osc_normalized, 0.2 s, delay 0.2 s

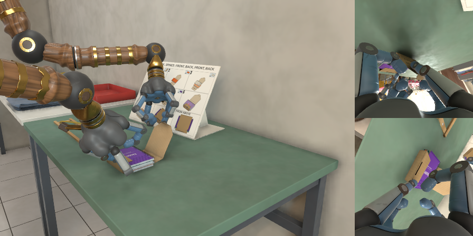R 562 -15 846, 21 56 -80, 84 32 44, 14, tips 0 1 178, 34 0 132, 0 34 132, -34 0 132. L 669 163 877, 7 -52 -85, 80 54 -27, 15, tips 0 0 179, 34 0 132, 0 -34 132, -34 0 132. Base. Camera 705 -793 1184, 2 96 -27, 100 -3 -1

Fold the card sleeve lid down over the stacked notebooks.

[-0.002, 0.000, 0.001, 0.000, 0.000, 0.000, 0.68, 0.000, 0.000, 0.000, 0.000, 0.000, 0.000, 0.000, 0.000, 0.000, 0.000, 0.000, 0.000, -0.056, -0.035, -0.077, -0.030, -0.003, 0.005, 0.85, 0.000, 0.000, 0.000, 0.000, 0.000, 0.000, 0.000, 0.000, 0.000, 0.000, 0.000, 0.000, 0.000, 0.000, 0.000]
